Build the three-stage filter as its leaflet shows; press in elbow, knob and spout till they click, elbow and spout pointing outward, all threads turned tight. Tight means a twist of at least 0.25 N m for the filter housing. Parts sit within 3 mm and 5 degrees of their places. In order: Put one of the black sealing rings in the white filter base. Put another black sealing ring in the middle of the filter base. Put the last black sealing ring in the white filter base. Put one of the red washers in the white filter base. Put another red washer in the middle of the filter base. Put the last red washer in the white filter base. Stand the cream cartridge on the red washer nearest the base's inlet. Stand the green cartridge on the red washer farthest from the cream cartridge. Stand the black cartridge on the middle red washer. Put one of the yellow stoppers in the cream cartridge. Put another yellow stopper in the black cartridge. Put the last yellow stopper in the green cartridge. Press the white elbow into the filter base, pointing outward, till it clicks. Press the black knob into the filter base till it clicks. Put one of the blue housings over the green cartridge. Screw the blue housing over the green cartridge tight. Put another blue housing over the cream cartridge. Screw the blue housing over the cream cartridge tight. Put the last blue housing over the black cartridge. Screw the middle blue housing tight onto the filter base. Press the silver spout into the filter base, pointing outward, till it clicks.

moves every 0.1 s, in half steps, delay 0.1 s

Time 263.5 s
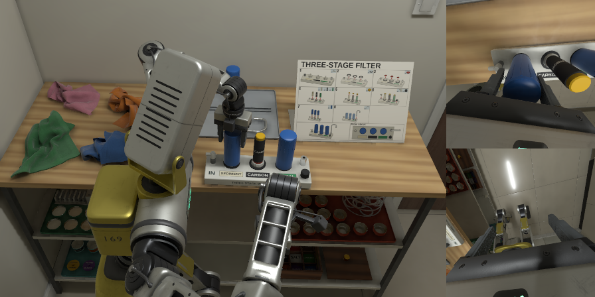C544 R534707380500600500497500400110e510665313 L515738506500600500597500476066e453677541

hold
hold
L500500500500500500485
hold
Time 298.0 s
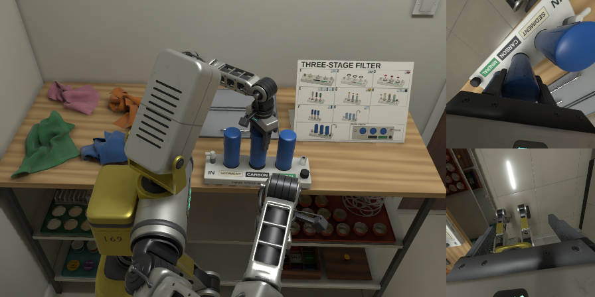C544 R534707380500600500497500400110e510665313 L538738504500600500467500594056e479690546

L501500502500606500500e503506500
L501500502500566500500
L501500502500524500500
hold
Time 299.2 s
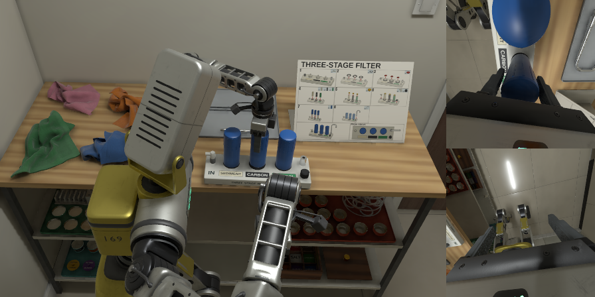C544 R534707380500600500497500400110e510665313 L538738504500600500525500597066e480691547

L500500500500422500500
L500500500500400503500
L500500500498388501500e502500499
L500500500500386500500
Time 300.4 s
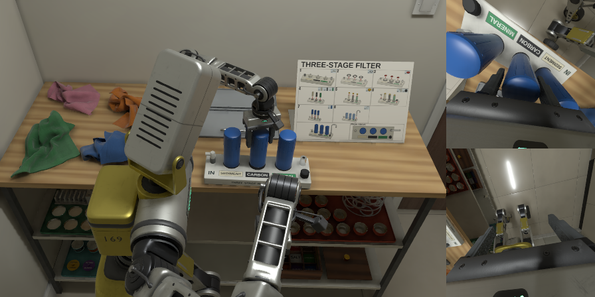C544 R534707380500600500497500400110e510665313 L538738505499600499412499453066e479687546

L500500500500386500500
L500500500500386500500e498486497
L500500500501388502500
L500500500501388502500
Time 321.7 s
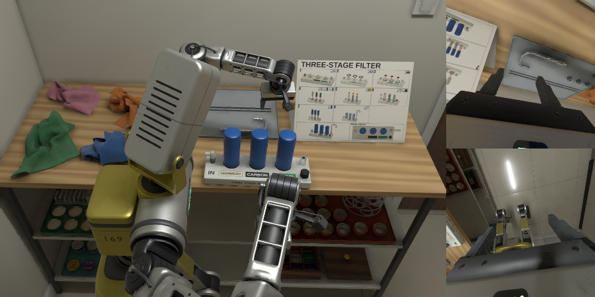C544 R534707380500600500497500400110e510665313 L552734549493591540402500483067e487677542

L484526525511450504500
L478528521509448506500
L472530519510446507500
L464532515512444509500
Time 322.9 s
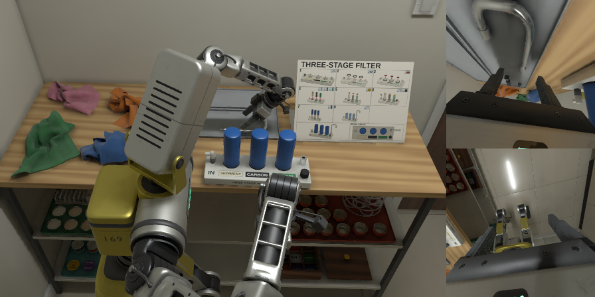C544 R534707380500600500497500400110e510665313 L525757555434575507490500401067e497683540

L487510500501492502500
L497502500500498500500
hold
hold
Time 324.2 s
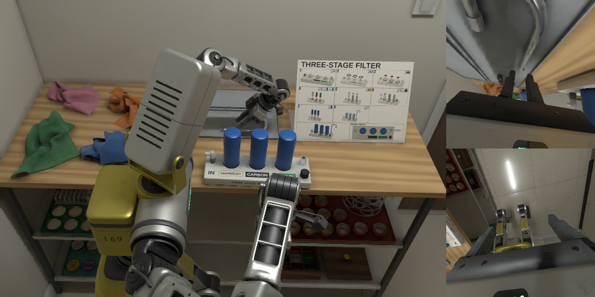C544 R534707380500600500497500400110e510665313 L521760555433574503495500400023e495684541

L463526500500504500500
L464532502
L471530501
L480522500
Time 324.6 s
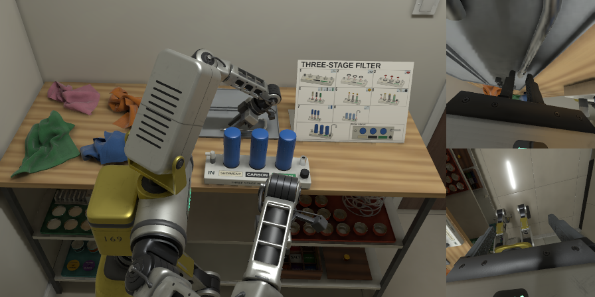C544 R534707380500600500497500400110e510665313 L514766555433574504494500400023e489688544

hold
L497502500
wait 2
L500500500500500500477
hold
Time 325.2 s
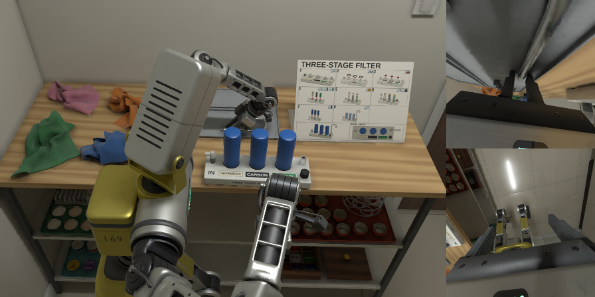C544 R534707380500600500497500400110e510665313 L512767555433574504494500400023e488688545

hold
hold
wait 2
L500480500e502482496
L501458502500502500500e500460490
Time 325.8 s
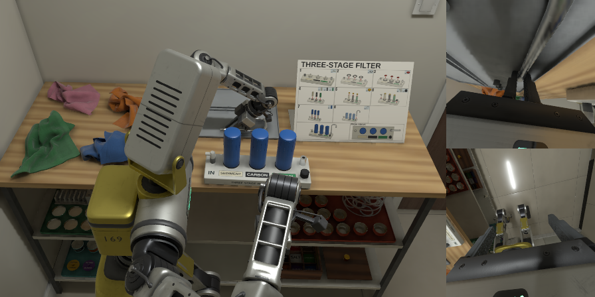C544 R534707380500600500497500400110e510665313 L512767555433574504494500400014e488687544

L506434498499506496500e489448488
L512420493500510490500
L530416483497520480500
L547422473493532468500
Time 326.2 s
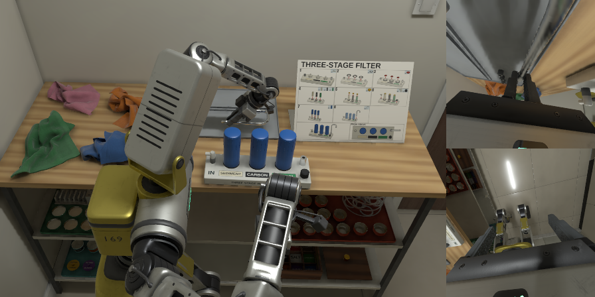C544 R534707380500600500497500400110e510665313 L515752554438578508488500401014e484675542

L564434462489542461500
L575444454485546456500
L583456448479548456500
L584464445474550455500
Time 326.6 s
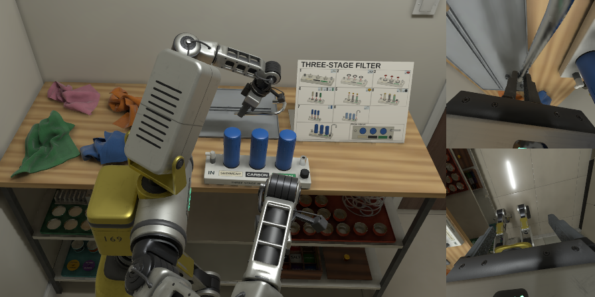C544 R534707380500600500497500400110e510665313 L529738546468594515457500410014e476671541

L581470442469552455500
L580470440465552459500
L577468440461550464500
L575468439459550468500
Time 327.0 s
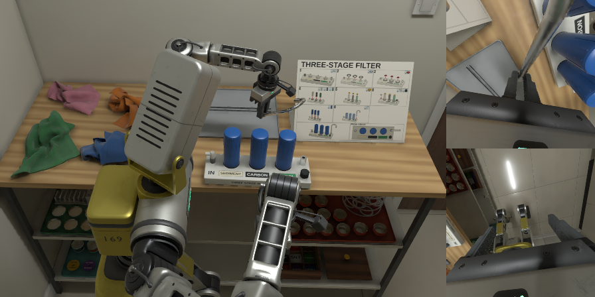C544 R533707380500600500497500400110e510665313 L546731533501600497426499433014e475680544

L573466438456550471500
L571466437454550475500
L568470437454548482500
L565476439458544487500
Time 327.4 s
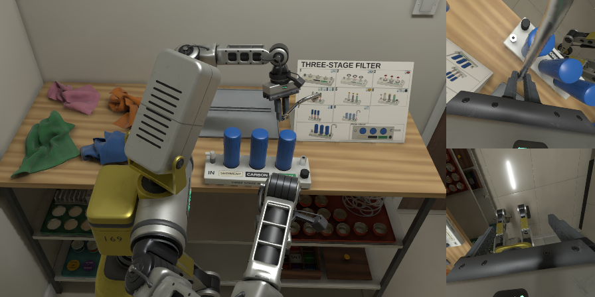C544 R533707380500600500497500400110e510665313 L562724520513592462406499466014e485679543

L560490443460538490500
L552508449465532493500
L543532458468530497500
L532554466472528499500
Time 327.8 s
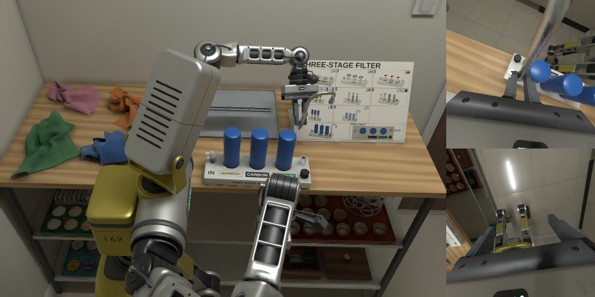C544 R533707380500600500497500400110e510665313 L574723508504577436400499493014e502678537

L519574478477522500500
L506582488483516500500
L501572494490508500500e533524488
L500552500e520508490
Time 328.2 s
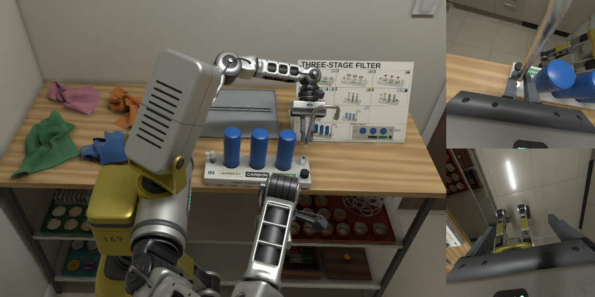C544 R534707380500600500497500400110e510665313 L577739504493566425400499509014e512685533

L500526500500500500500e510500493
hold
hold
hold
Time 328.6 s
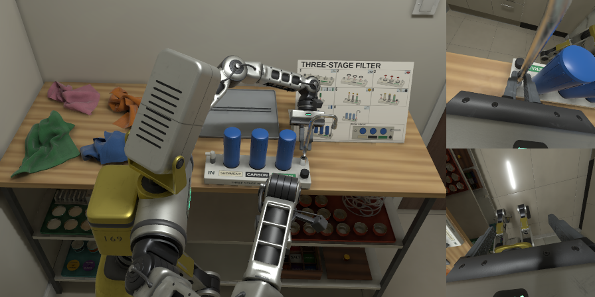C544 R534707380500600500497500400110e510665313 L577744504493565425400499509014e514685532

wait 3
L501502502
L500506503
L500508503
L500510500
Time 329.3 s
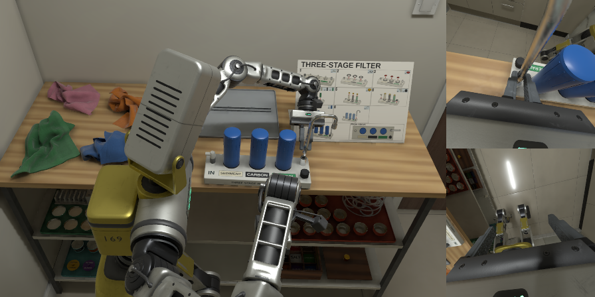C544 R534707380500600500497500400110e510665313 L577745504493565425400499509014e514686532

L500510500
L500512500
L500512500e505500496
L502510499e505496494
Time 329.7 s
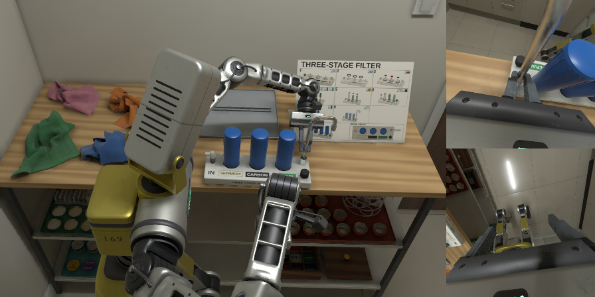C544 R534707380500600500497500400110e510665313 L577747504493565425400499509014e515687532

L500510500502500499500e505496496
L500512500e503500498
L500512500e503502498
L501510502
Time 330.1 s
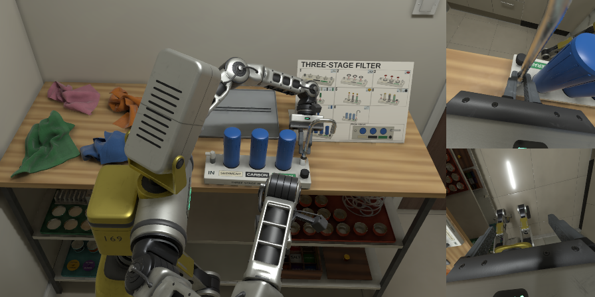C544 R533707380500600500497500400110e510665313 L577750504493566425400500509014e516686531

L501510502
L500510500
hold
hold
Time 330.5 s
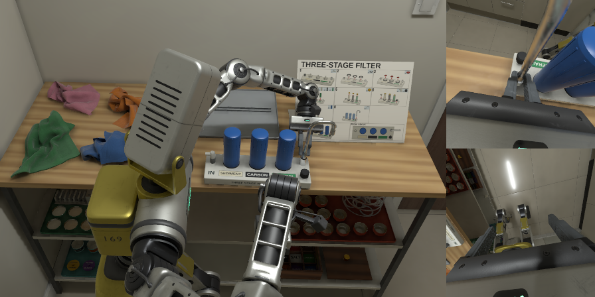C544 R533707380500600500497500400110e510665313 L577751504493565425400500509014e516687531

L498508501
L498510501
L500514500
L500516500
L500520500
L498522501
L498526501e505502496
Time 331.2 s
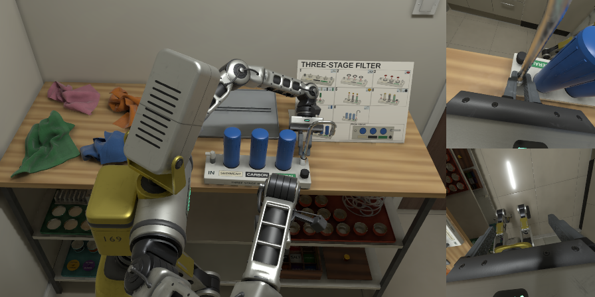C544 R533707380500600500497500400110e510665313 L577751504493565424400500509014e517688531

L500528503e510500493
L500530503e510500493
L501532502
L504504502500500500500
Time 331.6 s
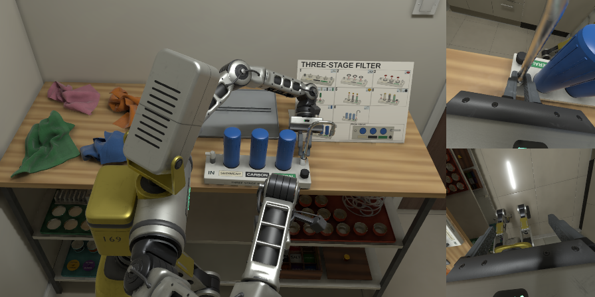C544 R533707380500600500497500400110e510665313 L577751504493564423400501510014e518687530

L502504503503500500500
hold
hold
hold
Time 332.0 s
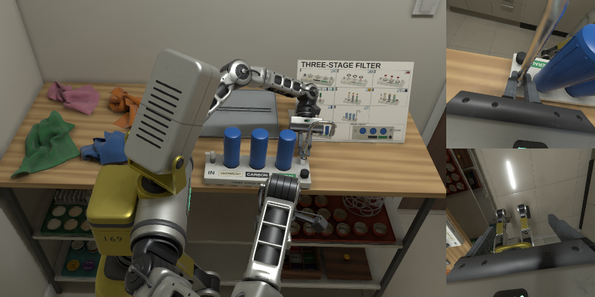C544 R533707380500600500497500400110e510665313 L577751504493564423401500510014e517687530

hold
L502504503506498501500
L501500502
L501498502
L501496502
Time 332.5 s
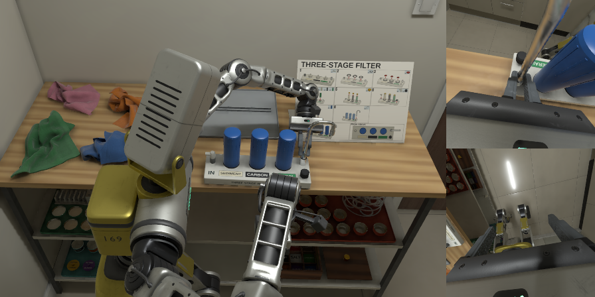C544 R533707380500600500497500400110e510665313 L577751504493565424400500510014e517686530

hold
hold
L500500500500500500500
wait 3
L500500500500500500514
hold
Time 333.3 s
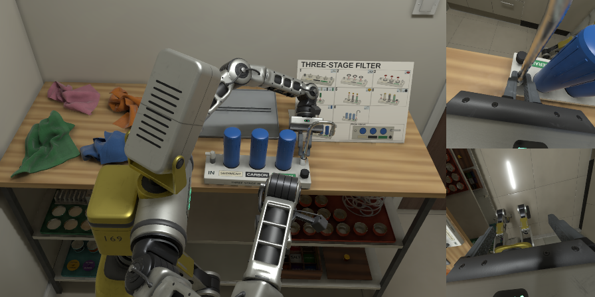C544 R534707380500600500497500400110e510665313 L577751504493565425400500509017e517686530

hold
hold
L501496504
L502484516
L503466530
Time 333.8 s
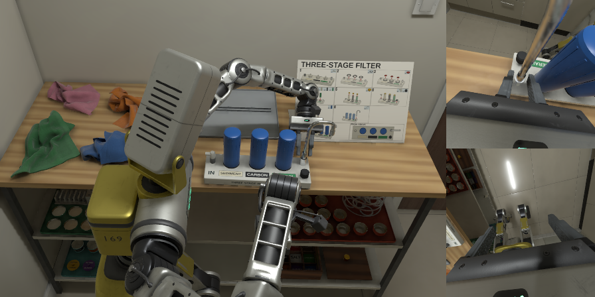C544 R534707380500600500497500400110e510665313 L577751505493565425400500509028e517686530

L504444542
L505428541
L502416523
L500418507
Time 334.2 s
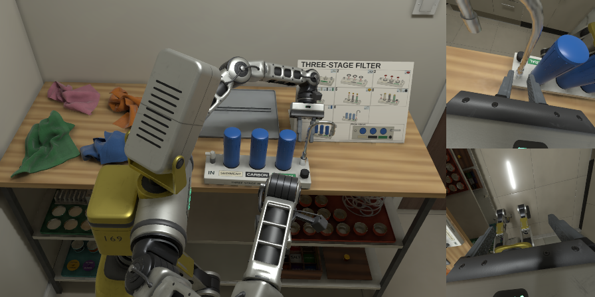C544 R534707380500600500497500400110e510665313 L578738513493565425400500509028e516683529

L498436501
L500460500
L500482500
hold
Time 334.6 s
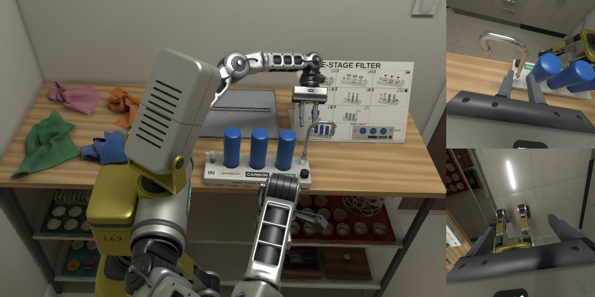C544 R534707380500600500497500400110e510665313 L578725513493566425400500509028e515679529

hold
hold
hold
hold
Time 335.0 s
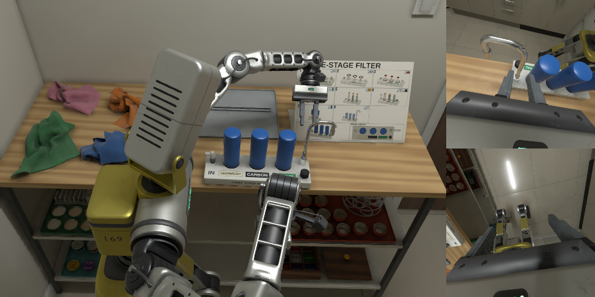C544 R534707380500600500497500400110e510665313 L578725513493565425400500509028e515679529

hold
hold
hold
hold
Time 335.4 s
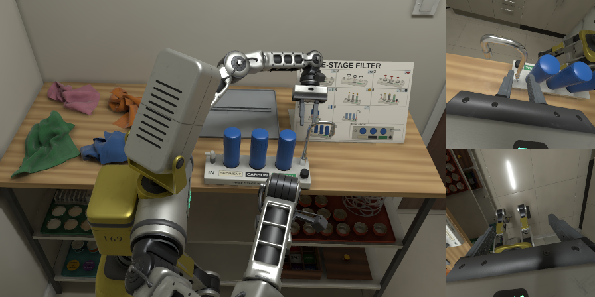C544 R534707380500600500497500400110e510665313 L578725513493565425400500509028e515679529

done
